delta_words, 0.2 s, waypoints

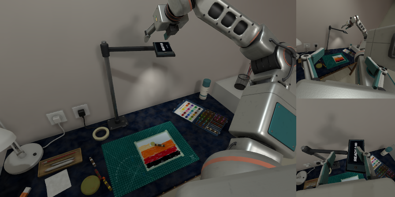R 36 214 686, -25 65 72, 94 -1 34, 80. L -116 195 -84, 27 18 95, 96 -10 -26, 144. Camera 1512, 0 62 78, 100 0 0

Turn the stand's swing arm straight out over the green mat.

R left 41 up 8 away 12 tipnear 3 ccw 16 close 9 L right 0
